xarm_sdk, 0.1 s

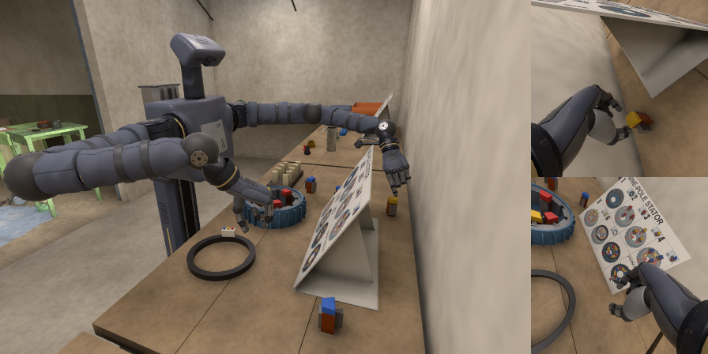R 449 -304 167, 0 1 -100, 70 71 0, 18, tips 15 24 125, 15 70 126, 6 43 74, -10 40 66, -21 39 60. L 716 195 97, 28 0 -96, -17 98 -5, 19, tips 16 -23 124, 15 -71 125, 6 -43 74, -10 -40 66, -21 -39 60. Base. Camera 741 -792 505, -44 82 -36, 89 46 -4
right.set_servo_cartesian([449.2, -303.8, 166.6, 179.7, -0.2, 135.6])
right.set_gripper_position(159)
right.move_thumb(14.7, 23.6, 124.5)
right.move_index(15.4, 70.0, 125.6)
right.move_middle(6.5, 43.2, 73.8)
right.move_ring(-10.0, 40.4, 65.8)
right.move_little(-21.2, 38.8, 59.8)
left.set_servo_cartesian([716.4, 194.6, 96.8, -177.2, 16.2, -169.3])
left.set_gripper_position(165)
left.move_thumb(15.6, -23.3, 124.1)
left.move_index(15.3, -70.8, 125.3)
left.move_middle(6.4, -43.2, 73.8)
left.move_ring(-9.9, -40.2, 66.0)
left.move_little(-21.0, -39.1, 59.5)
base.move(0.0, 0.0, 0.0)

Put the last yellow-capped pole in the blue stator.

right.set_servo_cartesian([449.1, -303.7, 166.6, 179.7, -0.2, 135.7])
right.set_gripper_position(162)
right.move_thumb(14.9, 23.8, 124.6)
right.move_index(15.3, 70.4, 125.6)
right.move_middle(6.5, 43.3, 74.0)
right.move_ring(-10.1, 40.6, 65.5)
right.move_little(-21.0, 38.7, 59.7)
left.set_servo_cartesian([716.6, 193.6, 85.7, -177.2, 16.3, -169.3])
left.set_gripper_position(168)
left.move_thumb(15.8, -24.0, 124.2)
left.move_index(15.2, -69.9, 125.2)
left.move_middle(6.3, -43.3, 74.1)
left.move_ring(-9.9, -40.3, 65.9)
left.move_little(-21.4, -39.2, 58.8)
